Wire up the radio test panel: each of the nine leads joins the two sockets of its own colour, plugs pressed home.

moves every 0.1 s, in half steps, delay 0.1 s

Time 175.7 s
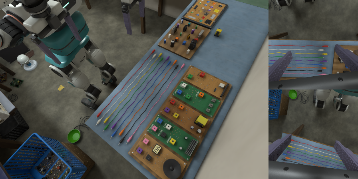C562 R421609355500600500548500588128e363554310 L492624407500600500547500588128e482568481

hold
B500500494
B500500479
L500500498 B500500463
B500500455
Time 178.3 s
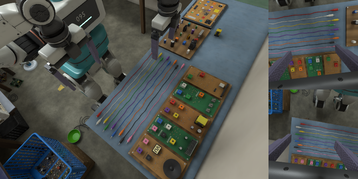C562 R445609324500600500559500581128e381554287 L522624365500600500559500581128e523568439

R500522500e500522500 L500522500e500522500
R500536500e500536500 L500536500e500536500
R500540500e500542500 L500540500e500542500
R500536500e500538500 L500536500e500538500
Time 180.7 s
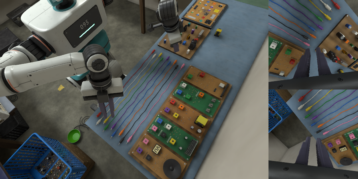C562 R463638290491594468599513510018e398564289 L544648384529594517483488598017e524579447

R511554479485534498500 L514538515502466485500
R510556483484534496500 L509542512502466485500
R507560488484532496500 L508544508500468485500
R503560489485532498500 L506544507500468485500
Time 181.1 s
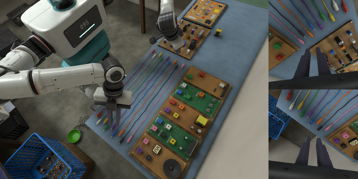C562 R465650285483590461598511483018e408567291 L547657387534590527457489590017e525581443

R502560493485534498500e547534507 L504544507502468485500
R503560495485534498500e546548501 L503544505502468485500
R501562496485532498500 L503544503502468485500
R500558498487530497500 L500544502501468487500
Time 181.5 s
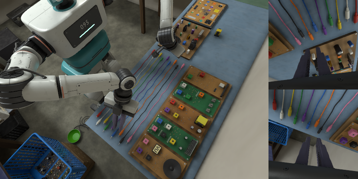C562 R466663283473586456590506458018e419575292 L548667389536586537436494576017e525586436

R500554500487528497500 L498542500501472487500
R500544500491520498500 L498534500502482491500
R500534500496510499500e512530499 L500524502501492496500
R500518500e503520495 L500512502
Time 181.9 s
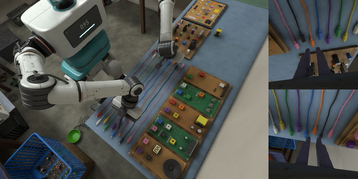C562 R466675283465582454580501440018e427583294 L548676389535582546421499562017e525592428

R500506500
hold
hold
R500518498 L500518498498500500500
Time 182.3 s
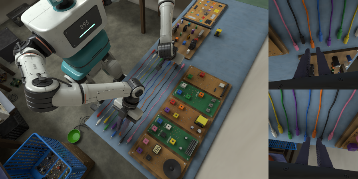C562 R466677283465582454579500439018e427586294 L548677389535582546421500561017e525593428

R501534498 L500534500
R501534498 L500534500
R500522500e501520496 L500524500
R500510500e496516493
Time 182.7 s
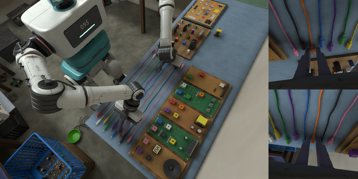C562 R466683283465582454579500439018e428589294 L548683389535582545421500561017e525595427

R500504500
hold
R500500500500500500482 L500502500500500500482
hold
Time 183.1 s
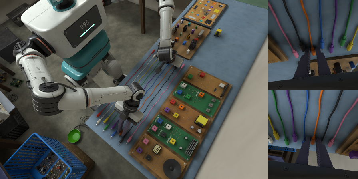C562 R466684283465582454579500439018e428591293 L548684389535582545421500561017e525596427

hold
hold
hold
hold
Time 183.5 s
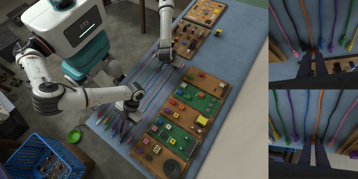C562 R466684283465582454579500439011e428591293 L548684389535582545421500561010e525596427

R500496502 L502496500
R503472503501500498500 L500472498
R508446506503502495500 L499444494496498501500
R513426511507508486500 L498426490484492504500
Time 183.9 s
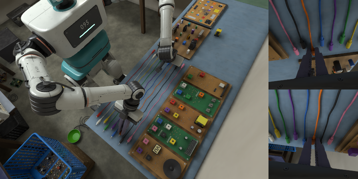C562 R467680283466583455579499439011e427590292 L548680389535582545421500561010e525595427

R520418515511512477500 L498420486473486507500
R528420522513516472500 L499420480467484506500
R534426527515516469500 L500424475467484506500
R540430529515516469500 L503430470469484506500e496470542
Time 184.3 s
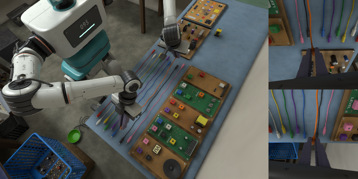C562 R472663287478591465572491431011e419580290 L548663385528591530415509552010e526587437

R545432532515516469500 L502434468467484506500e495474538
R548436535515516469500e478474502 L501436465467484506500
R553440536514516467500e482476503 L505440464467484506500
R558446533514516467500 L508444459466484505500
